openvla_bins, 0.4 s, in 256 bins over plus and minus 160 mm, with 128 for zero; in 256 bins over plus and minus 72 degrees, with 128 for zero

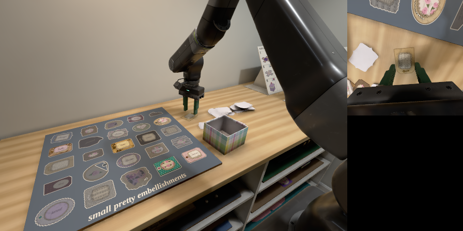R 81 -27 798, 2 87 49, -75 -32 59, 48. Base. Camera 403, -1 -87 -49

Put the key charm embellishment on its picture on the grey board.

124 141 131 128 128 128 110 128 128 128
